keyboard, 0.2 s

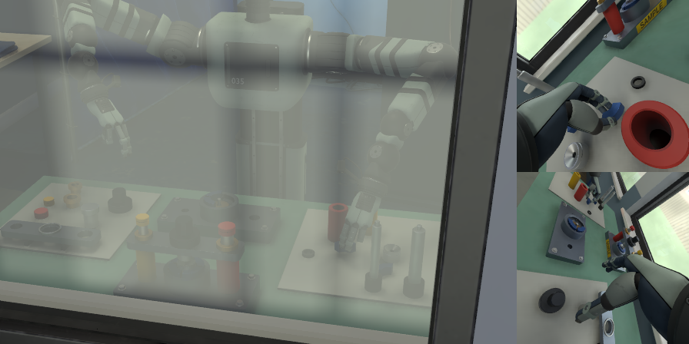R -341 671 1615, 0 100 0, 65 1 -76, 81, tips 13 -11 103, 20 89 104, 5 90 105, -8 34 55. L 187 813 1405, -19 98 8, 34 -1 94, 13, tips 12 -24 104, 20 -50 105, 5 -51 105, -8 -35 48. Base. Camera 844, 0 42 91, 100 1 0

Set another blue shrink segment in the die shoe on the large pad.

L> a3 r31 w2 e3 l1 x13 ring -1 -1 -1
